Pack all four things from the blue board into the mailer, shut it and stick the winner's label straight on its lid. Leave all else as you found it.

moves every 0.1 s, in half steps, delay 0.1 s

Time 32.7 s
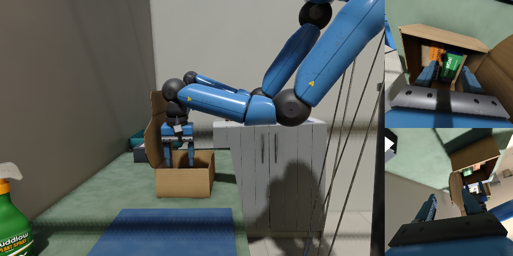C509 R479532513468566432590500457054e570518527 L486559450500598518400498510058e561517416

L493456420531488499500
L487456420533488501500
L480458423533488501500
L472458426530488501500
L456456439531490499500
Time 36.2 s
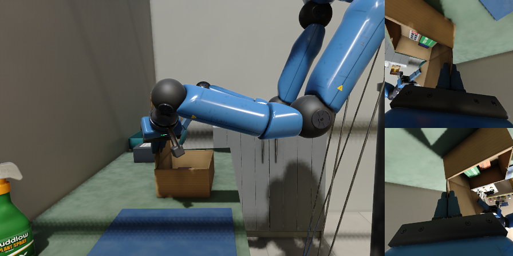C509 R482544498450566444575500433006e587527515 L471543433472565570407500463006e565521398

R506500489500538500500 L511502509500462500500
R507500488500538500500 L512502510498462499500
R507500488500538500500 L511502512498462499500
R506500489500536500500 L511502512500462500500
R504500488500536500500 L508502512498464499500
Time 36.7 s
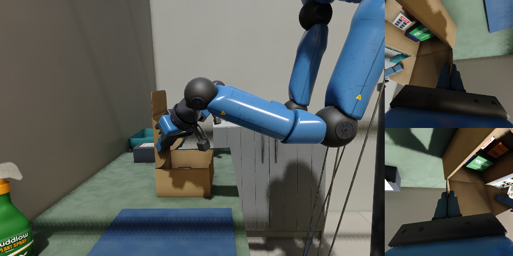C509 R484544496433565466545500411006e599531510 L474543435448565555427500432006e581528402

R503500487500538500500 L508502512500464497500
R503500487500538500500 L508502512501462498500
R503500487500536500500 L507502513500462500500
R502502488499536502500 L509502515502464501500
R503502487501536506500 L510504513502464504500
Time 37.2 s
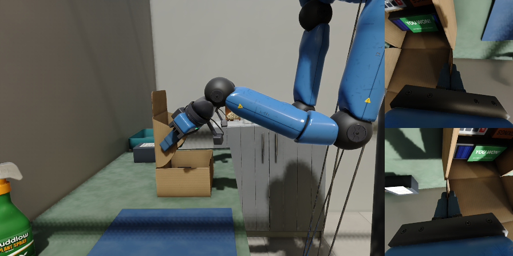C509 R485544492425565492510500401006e604532507 L476543438431565533457500410006e590531405

R504504488501534508500 L510506513502466510500
R506508489500528516500 L512510510504472514500
R510510490502522522500 L515514507507478521500
R513514493503514528500 L516518503509486527500
R515516497505506532500 L518520499508494532500
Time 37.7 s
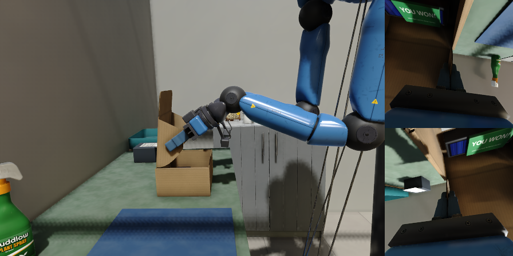C509 R487545489417554516480499402006e609532506 L479544440417554512485500401006e600532405

R515518497507502533500 L517522498507498533500
R514518498508500532500 L515524497507500533500
R511518499507498529500 L514522496505502529500
R510516500507498523500 L511520496503504525500
R507512501508496519500 L508518496502504520512
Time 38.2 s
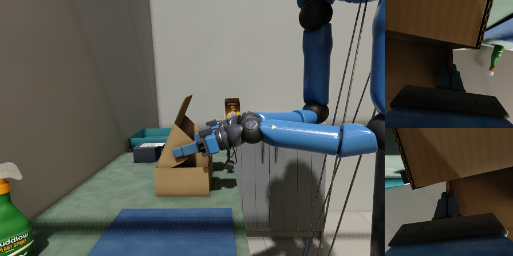C509 R491550488405523519480497402006e619532510 L483548440404523513487501401006e612532400

R504510501507496513500 L507516498502504514500
R503506500505498507500 L506512499501504508500
R500502500503498502500 L504508501
hold
R502498501
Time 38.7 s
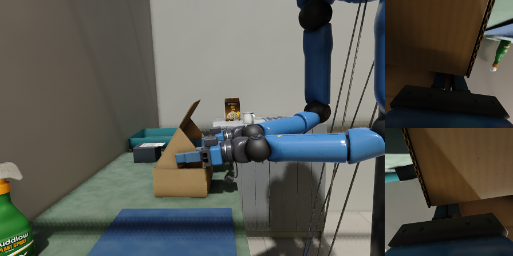C509 R492553488402512516483499401006e621532511 L484551439402510517483500401018e615532399

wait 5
R500496500
hold
hold
hold
L515500497500500500523
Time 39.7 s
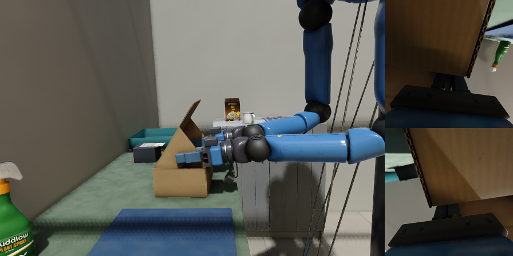C509 R492553488402512516484500401006e622532511 L484551439402510517483500401018e615532399

L533500493
R500496500 L557498489499502502500
L572494486498504503500
L566486488493510505500
L549478490492514507500
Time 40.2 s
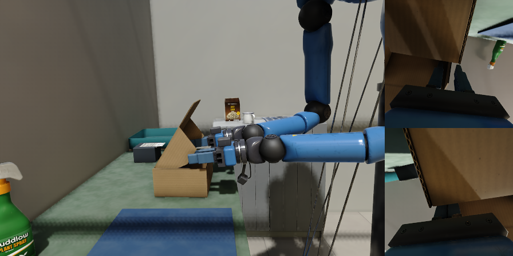C509 R492552488402512516484500401006e621532511 L496551437402510518482499402036e625531394

L527478496492514507500
L508482499493510505500
L500482500495508506500
L501480498495508506500
L504486498495508503500
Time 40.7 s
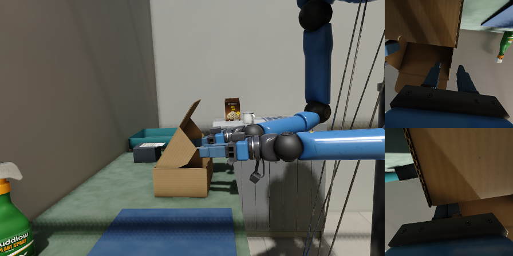C509 R492552488402512516484500401006e621532511 L503546436404506529471491405041e633529393

L504490498496508502500
L503484500496510502500
L502464501491516505500
L504448501483524509500
L504438501480528509500
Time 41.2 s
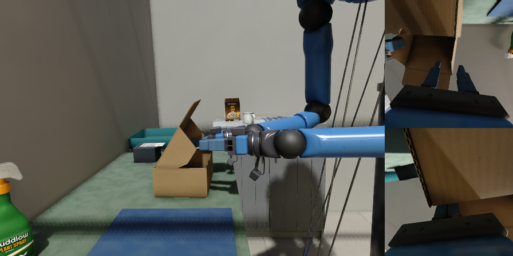C509 R492552488402512516484500401006e621532511 L504540436408504538462484409041e635528395

L503432502480530509500
L501432506480528509500
L498432509478528508500
L497432513477528507500
L495434516478528505500
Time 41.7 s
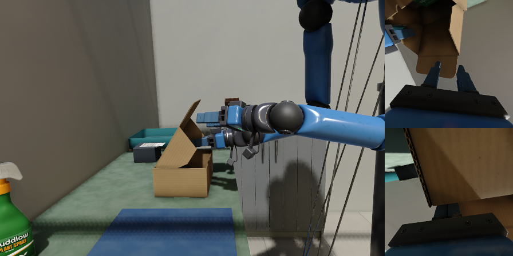C509 R492552488402512516484500401006e621532511 L504522437421507561442463428041e630530402

L489442520478528505500
L485448522476528504500
L483454527475526503500
L479462532475526503500
L477472535475526503500
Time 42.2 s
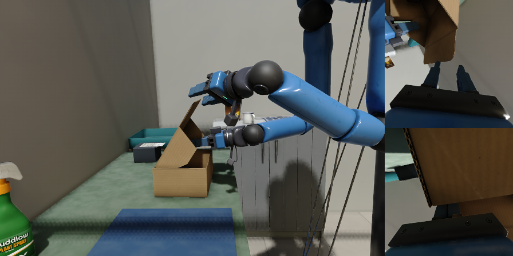C509 R492552488402512516484500401006e621532511 L501507443438520576428446456041e608532402

L474482536473526502500
L477494535474526500500
L480504535474524500500
L485512534473524499500
L489520532474522497500
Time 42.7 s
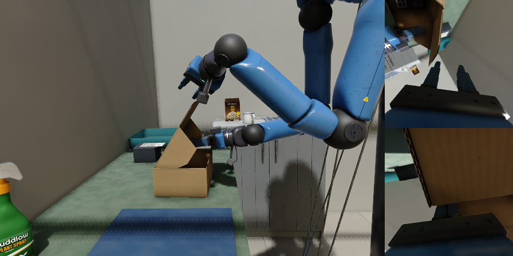C509 R492552488402512516484500401006e621532511 L494503452458539582422438489041e583529402

L500526528478518492500
L514532524482514488500
L526538513488508483500
L533542503493502477500
L527550501497500472500
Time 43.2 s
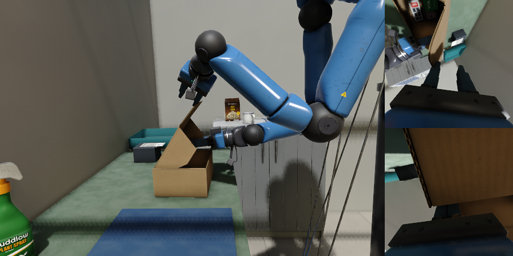C509 R492553488402512516484500401006e621532511 L496511459475557578417446513041e574526406

L513558503497500472500
L493558505496500473500
L477554507496500476500
L471552507498500483500
R501496496500500503512 L472548506499498489500
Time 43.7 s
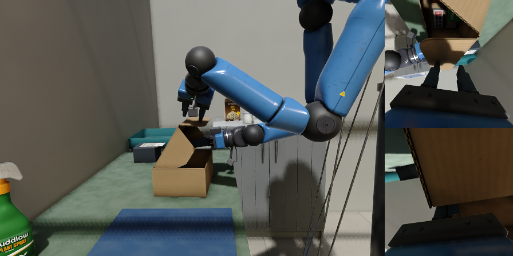C509 R492553489402512517482500402006e621532511 L497525460491565575406469516042e572525406

L480544502
R500494497 L486534502500498497500
hold
L494510501500500500497
L494506501499498502508
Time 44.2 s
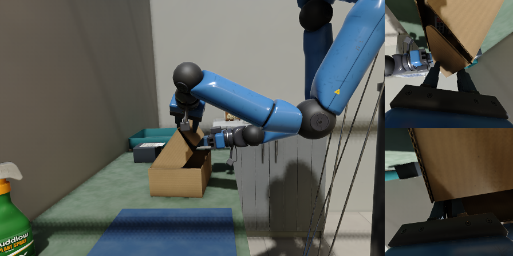C509 R492552488402510517482500402018e621532511 L493533461495566575405474515042e570523407

hold
hold
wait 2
L498504499500500500500
hold
hold
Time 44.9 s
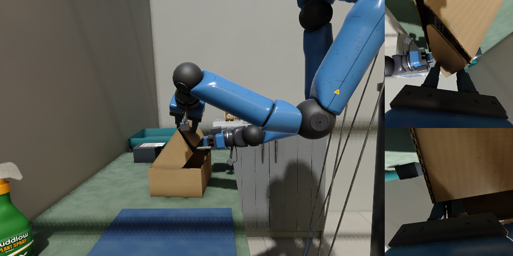C509 R492552488402511517482500402018e621532511 L492533461495566575405474516041e569523407

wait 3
R499502502
hold
hold
R498500499
R501500498500500500508
R512500497
R528500494
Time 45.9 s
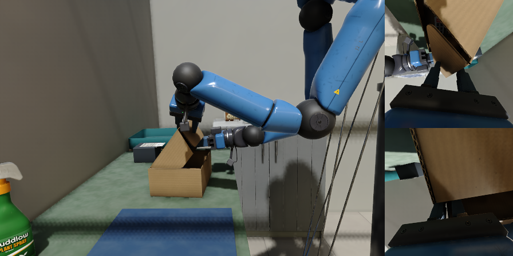C509 R493552488402510517482500402018e621532511 L492533461495566575405474516041e569523407

R549500493501498498500
R566498491503498500500
R561496500510496500500
R544494509517492498500
R520492523524490496500
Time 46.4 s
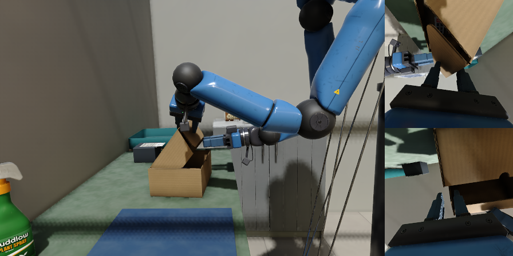C509 R507552487402510515485506401026e631531518 L493533461495566575405474516041e569523407

R500492538531490497500
R487494546532488498500
R481498549532488498500
R476504552534492496500
R472508554535492498500
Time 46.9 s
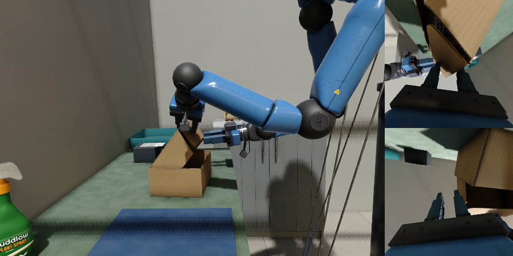C509 R506550499401510508496535406026e639529516 L493533461495566575405474516041e569523407

R468510556534492499500
R465512557534492499500
R463514555534492499500 L494506501502500504500
R461516556534492499500 L494508501501502508500
R459516554534492502500 L497512500502504514500
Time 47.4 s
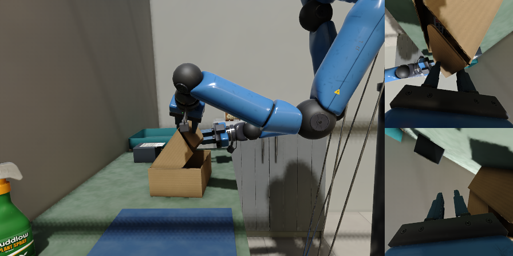C509 R497553514400509503504564423026e634531509 L492534461494565575405472516040e570523407

R460518553533492503500 L501516498503504518500
R459518552535492505500 L507518498504502521500
R460518550535492505500 L512520497504500521500
R461516548535492505500 L515520497505500522500
R460516547535492505500 L515522497505500522500
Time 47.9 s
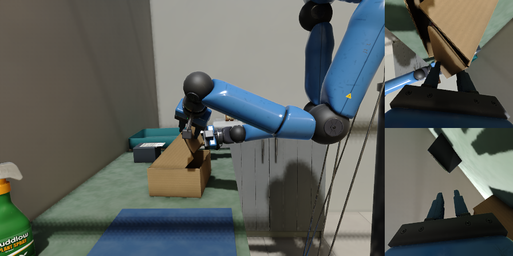C509 R485558529400505497506585448026e619532508 L495537460485561578412456518040e577527406

R458516546533490506500 L512522497504498521500
R461516543532490505500 L512524497504498521500
R460516540532490505500 L511524499504500521500
R461514536533490506500 L510524498505500519500
R463512530532490508500 L508524499505498517500
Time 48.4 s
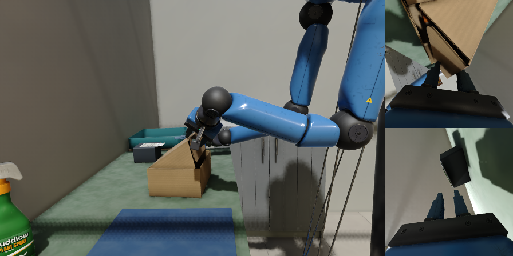C509 R474562541401501488504598479026e601531516 L498543460474555580422439516041e589530404

R467512525529490505500 L507524498503498515500
R475508518522492505500 L504518498503500512500
R486504512513496503500 L504512498
R493502505507498501500
L500504500502498501500
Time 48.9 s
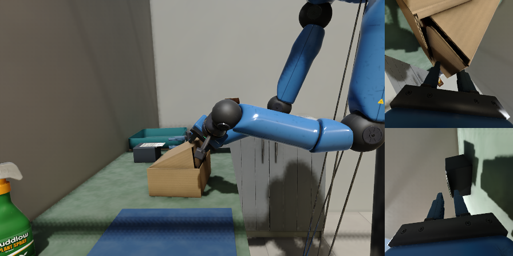C509 R468564546402500481500600500026e588527524 L500548459469550581429431515041e597532403

hold
hold
L500504497
L501510496500500500540
L502512494500500500540
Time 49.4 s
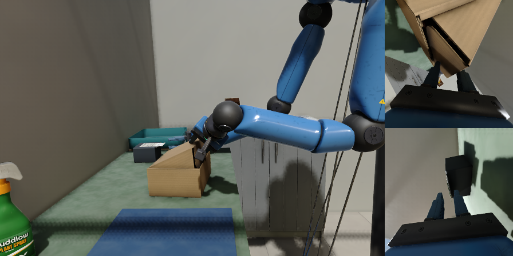C509 R468564547402500481500600500026e587526525 L501548459469549581429431514041e597532403

L502510494500500500540
L501506496498500499540
hold
R500500500
hold
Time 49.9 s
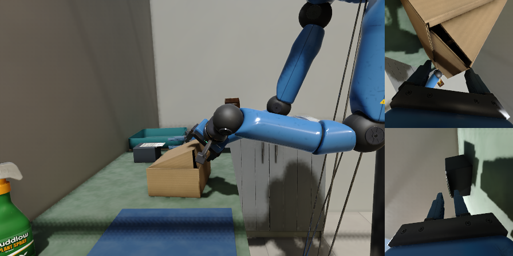C509 R468564546402500481500600500026e587526525 L501550458469550581429431515081e598532403

hold
R498500499 L501500498
R493500497500498500500 L507506498
R484500495 L514516498
R474500494500496500500 L521528496498498496500
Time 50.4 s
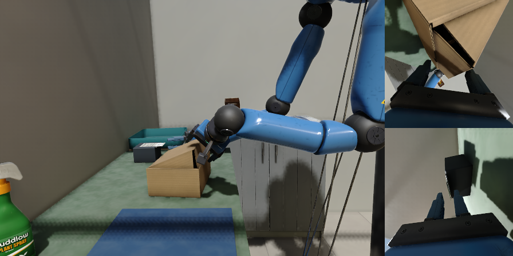C509 R466564546402500480500600500026e586526525 L502551458469550581429431515084e599532403

R468500492500494500474 L525538494494496488500
R471498492500494500500 L522544495491496480500
R479500494 L517546498489496476500
R490500497501498498500 L511536499489496481500
L506522499493498487500
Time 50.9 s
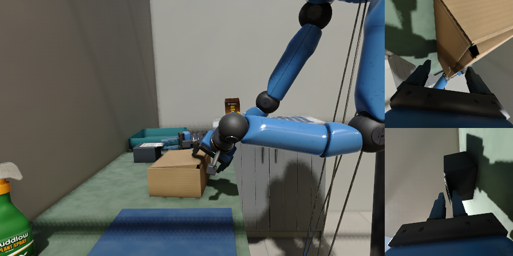C509 R459565544403500477500600500012e577521528 L507562457474559576419444517084e602532402

L503496500
L498470499
R503500500500500500500 L487446500497498498500
L471434497495498493500
R503494500 L448444494492498488500
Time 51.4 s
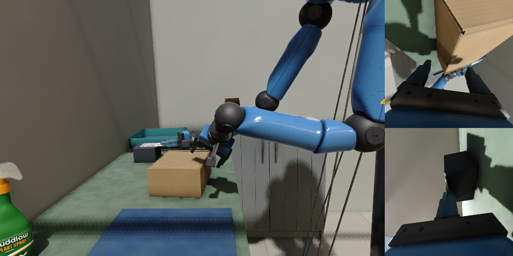C509 R459564544403500476500600500000e577521529 L506555457477564574416449517084e599532403

R506486499 L423460490487496482500
R512472497 L408470490483496479500
R520458498 L402476488482494478500
R527448496 L405480488482494478500
R528448494 L412480488482496481500
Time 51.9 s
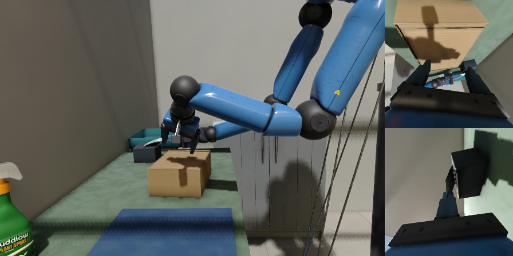C509 R462557544403501476500600500000e584525525 L482546454487577563407468520084e570524407

R522458495 L433484490486496486500
R514472498 L458490495492496491500
R508486499 L481496498
hold
L500500500499500502500
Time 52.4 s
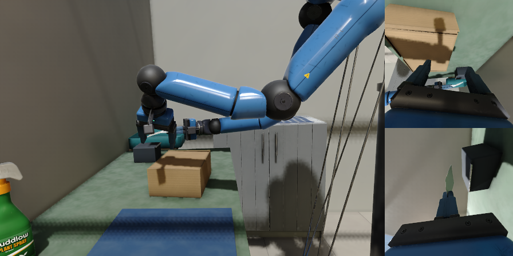C509 R467549543403500476500600500000e592528521 L469543453494583556404479520084e551511409

hold
R501498498
R503498487
R508498471
R515496446499502502500 L501498498
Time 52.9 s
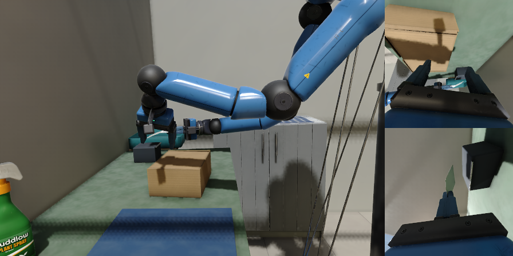C509 R467549541403500476500600500000e593529521 L469543453493583556404479520084e551511410

R522492425499504502500
R527490412499504502500
R529488406499504502500
R529490406499504502500
R528490407
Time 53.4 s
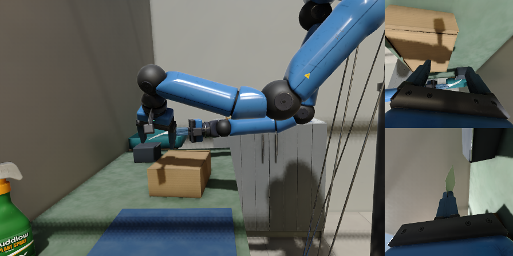C509 R474547518402499480499600499000e606532512 L469543453493583556404479520084e551511409

R528490407500502500500
R529490406500504497500
R532490405
R532490405500502497500
R529490406500502497500
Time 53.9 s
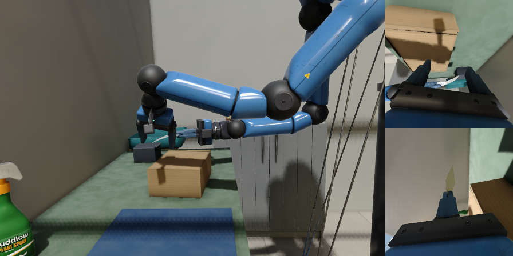C509 R482544492401501483501600499000e618532509 L469543453493583556404479520084e551511409

R528492407499502494500
R528500410498502493500
R528508414499502492500 L499500502
R525518433499502489500 L498504512
R525532453498500486500 L496510527
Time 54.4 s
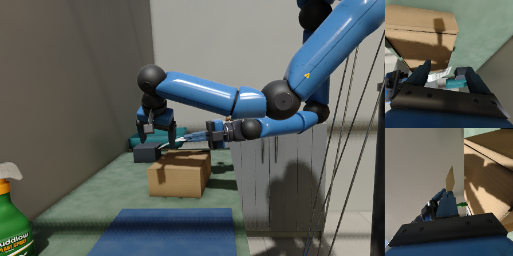C509 R490544467401507486508600498000e619532510 L469543453493583556404479520084e551511410

R523540475498500486500 L494518549
R520542491498500486500 L492524568
R515534497498500490500 L490530567500502500500
R510520498498500493500 L493532553
R504510498 L497532533
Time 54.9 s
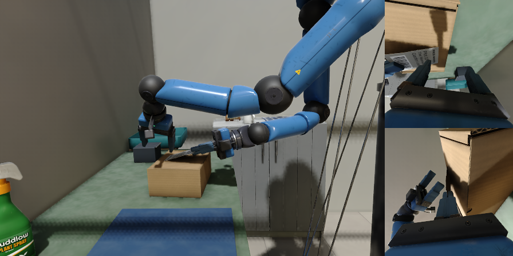C509 R495554462403518486519598496000e620532511 L467550468494583556404479521084e548508416

L499528514
L500520503
R500498500500500500514 L500512500
R500496500 L500508500
hold
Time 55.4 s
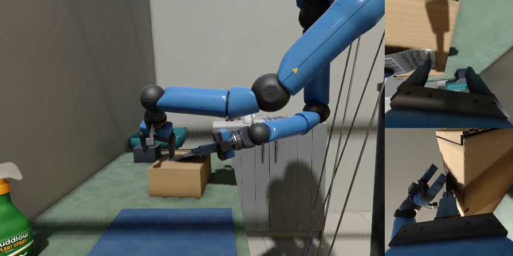C509 R495555462403520486520598496000e620532511 L467555471494583556404479521084e547507418

hold
L500506500
hold
hold
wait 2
R509498502 L504494498
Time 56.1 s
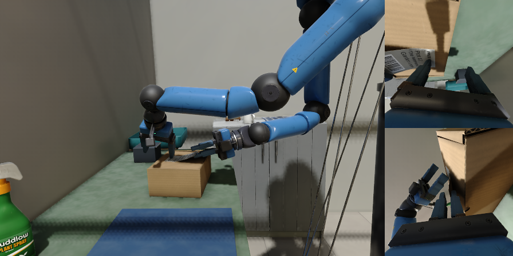C509 R495555462403519486520598496014e620532511 L467555471494583556404480521084e547506418

R517494504 L510484498
R528486510499500502500 L531486494
R536474519498502503500 L549494490
R538456533497506507500 L540508491
R532442543495508509500 L518518497
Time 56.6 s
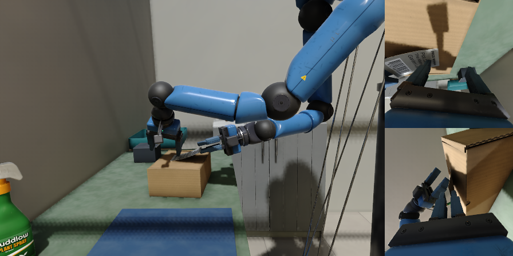C509 R502550465402518487518598494014e625532515 L474554470494583556404479521084e553512416

R521436550494508511500 L504516501
R514436550494508511500 L500508500
R510450539495506509500
R506468525495504506540 L500504500
R501484511498504503540 L503494500
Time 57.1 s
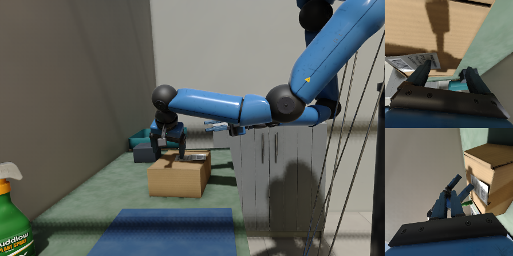C509 R508535477401509493509599488014e636530520 L475556469494583556404479521084e556514416

R500496503500502500540 L510484498
R500498500500500500540 L531486494
R500498500500500500540 L549496490
R502498501500500500540 L539510493
R502500501500500500540 L518518497
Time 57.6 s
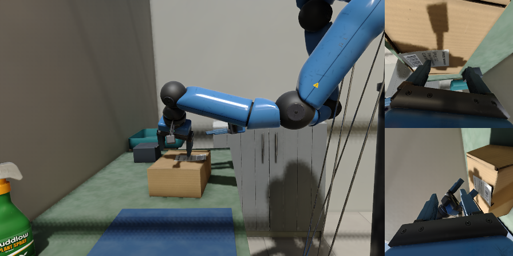C509 R508533478401508494509599488058e636530520 L483554468494583556404479521084e561518415

R500502500 L504516498
hold
R498500499
hold
L497494498
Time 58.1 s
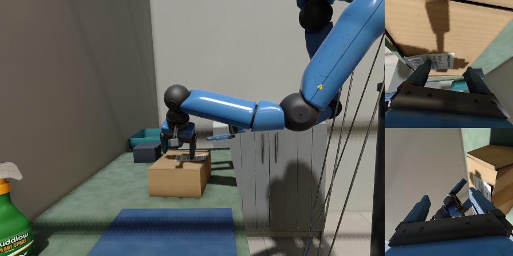C509 R508534478401508494509599488094e636530520 L484556468494583556404479521084e564519414

L496480492
L495460478
L493448467
L491446457
L490450451
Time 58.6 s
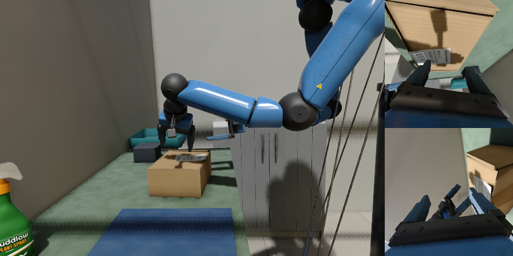C509 R508534478401508494509599488094e636530520 L483547462494583556404479521084e562519413

L491462460
L494476475
L497490488
hold
hold
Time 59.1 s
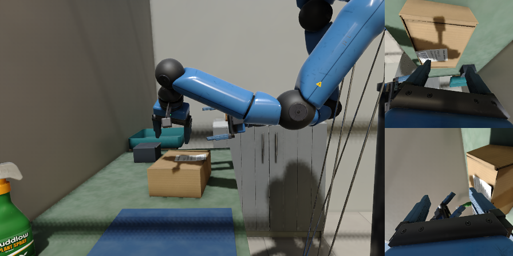C509 R508534478401508494509599488094e636530520 L481540454494583556404479521084e559517409

L504506511500496497460
L511516522498494493460
L521530537497490488460
L528540548497486485500
L530546552498486483500
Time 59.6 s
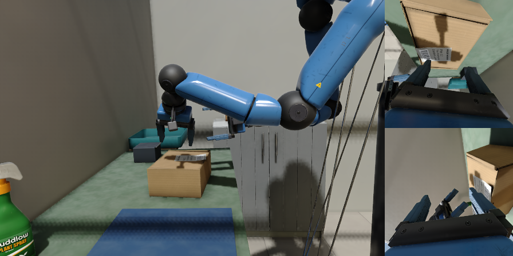C509 R508534478401508494509599488094e636530520 L484545460497584554402486515077e561518411

L528544548500486484463
L521538535499490489500
L512532520499494494500
L504524508
L502520501
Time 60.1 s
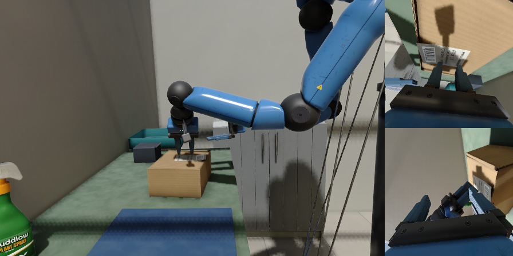C509 R508534478401508494509599488094e636530520 L490556470500585553400497506033e565520415

L500514500
L500508500
L498502499
L496502499500502500500
L493500497498504499500
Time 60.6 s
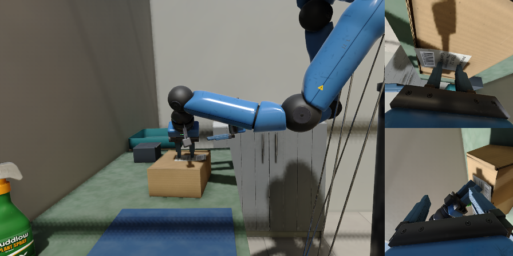C509 R508533478401508494509599488094e636530520 L490558470500585553400496506032e565520415

L490500497498506499500
L490500497
L494502498500502500500
hold
hold
